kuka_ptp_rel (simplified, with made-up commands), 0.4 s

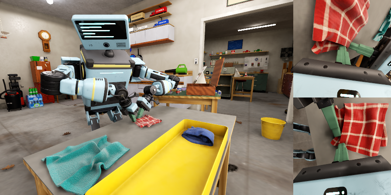R joints 115 23 -99 101 96 -56 -37, 440 27 17, -17 44 -88, 94 35 -1, 0. L joints 97 52 -90 130 55 -45 104, 416 72 16, 23 -61 -76, 26 -71 65, 0. Torso joints 294. Base. Camera 1165 -348 302, -83 54 -18, 55 84 -2

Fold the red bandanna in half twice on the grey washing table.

R: PTP_REL {A1 -0.05, A2 -0.26, A3 -0.17, A4 1.16, A5 -0.98, A6 0.32, A7 1.69}
